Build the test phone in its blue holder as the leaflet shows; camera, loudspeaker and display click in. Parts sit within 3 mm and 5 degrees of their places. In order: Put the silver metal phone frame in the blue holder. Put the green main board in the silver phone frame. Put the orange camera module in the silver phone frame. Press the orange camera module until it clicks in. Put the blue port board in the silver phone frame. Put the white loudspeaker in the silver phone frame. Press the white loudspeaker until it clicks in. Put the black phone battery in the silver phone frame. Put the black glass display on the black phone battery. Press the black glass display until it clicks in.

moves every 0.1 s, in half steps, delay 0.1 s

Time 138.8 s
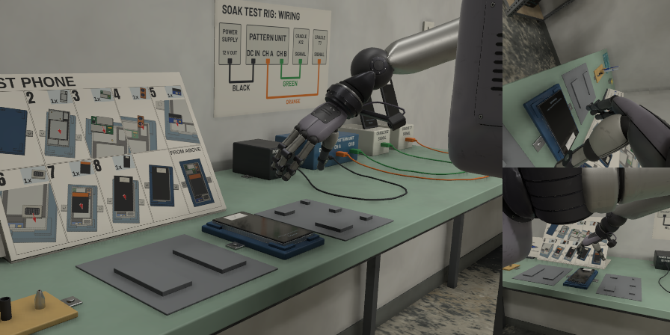C512 R522550475470591528432500427081t513489603i517589604m503590605r490590602e618484487

done
